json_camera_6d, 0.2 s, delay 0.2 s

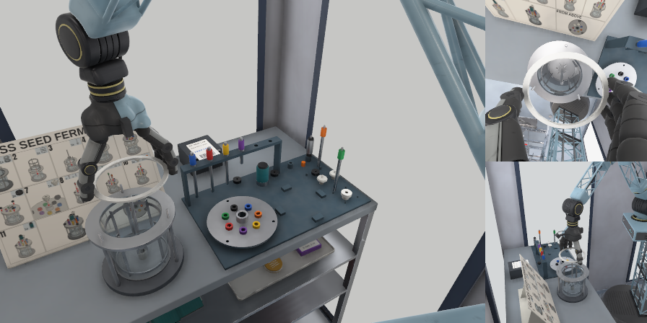R -234 26 689, 1 82 58, 79 -37 50, 152, tips 0 -90 176, 30 80 178, 0 87 178, -30 80 178. Camera 690, -1 -82 -58
{"arm": {"position": [-0.234, 0.026, 0.689], "rotation": [-0.618, -0.446, 0.647, 0.786, -0.366, 0.499], "gripper": 0.152, "thumb": [0.000, -0.090, 0.176], "index": [0.030, 0.080, 0.178], "middle": [0.000, 0.087, 0.178], "ring": [-0.030, 0.080, 0.178]}}

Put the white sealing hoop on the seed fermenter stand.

{"arm": {"position": [-0.249, 0.069, 0.711], "rotation": [-0.554, -0.475, 0.684, 0.832, -0.325, 0.449], "gripper": 0.139, "thumb": [0.000, -0.076, 0.180], "index": [0.030, 0.073, 0.180], "middle": [0.000, 0.079, 0.180], "ring": [-0.030, 0.073, 0.180]}}
